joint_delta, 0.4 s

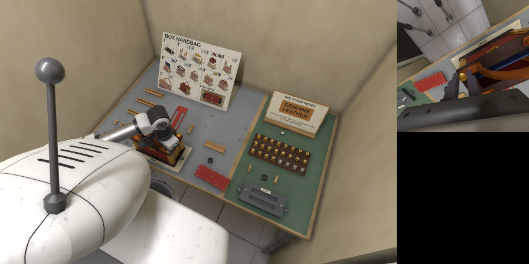R joints -99 88 82 140 85 96 156, 510 151 144, 0 0 -100, 29 96 0, 18. Torso joints 668. Base. Camera 155 -202 1007, 47 27 -84, 44 -89 -4

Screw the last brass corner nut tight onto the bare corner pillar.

R498521506498490481019515 B500500500
